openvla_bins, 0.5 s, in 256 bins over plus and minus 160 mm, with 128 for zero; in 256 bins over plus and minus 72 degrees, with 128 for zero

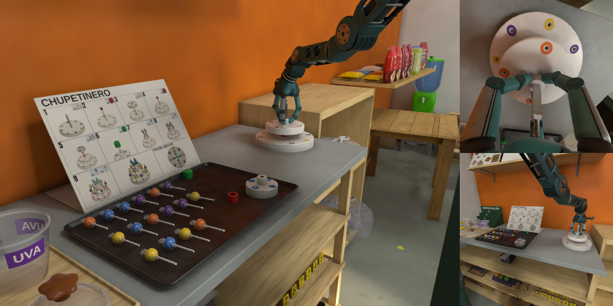R 208 -126 1344, 1 95 33, 61 25 -75, 21, tips 0 -19 151, 16 9 152, -17 10 152. Base. Camera 1237, -1 -94 -33

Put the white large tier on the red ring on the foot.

128 129 128 128 128 128 48 128 118 132 141 136 134 117 136 134 128 128 128
